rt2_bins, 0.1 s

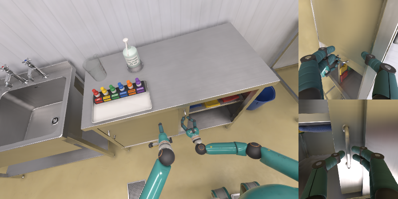R 661 201 632, 99 11 -10, -11 99 1, 17, tips 0 -17 145, 12 16 147, -12 18 146. L 545 388 832, 74 -1 -68, 68 1 74, 65, tips 0 41 145, 12 -40 147, -12 -40 147. Base. Camera 260 365 1665, 53 6 -85, -17 -97 -18

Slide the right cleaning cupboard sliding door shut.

0 128 128 128 128 128 128 238 128 129 128 128 127 128 128 127 128 128 128 128 128 128 128 123 128 128 128 128 128 128 128 128 128 128 128 128
